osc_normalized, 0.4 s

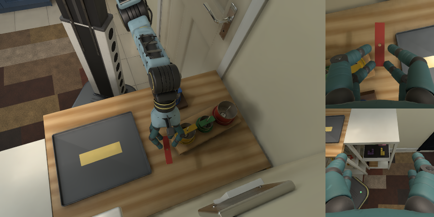R 391 -289 248, 60 48 -65, 59 -81 -5, 112, tips 19 -66 131, 19 66 131, -19 66 131, -19 -66 131. L 352 510 136, 39 20 -90, 41 -91 -3, 28, tips 19 22 131, 19 -22 131, -19 -16 132, -19 15 133. Base. Camera 546 514 734, -45 -7 -89, -27 96 6

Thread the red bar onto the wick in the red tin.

[0.000, 0.000, 0.000, 0.000, 0.000, 0.000, -1.00, 0.000, 0.000, 0.000, 0.000, 0.000, 0.000, 0.000, 0.000, 0.000, 0.000, 0.000, 0.000, -0.159, 0.152, 0.054, 0.009, -0.012, 0.463, 0.50, 0.000, 0.000, 0.000, 0.000, 0.000, 0.000, 0.000, 0.000, 0.000, 0.000, 0.000, 0.000, 0.000, 0.000, 0.000]
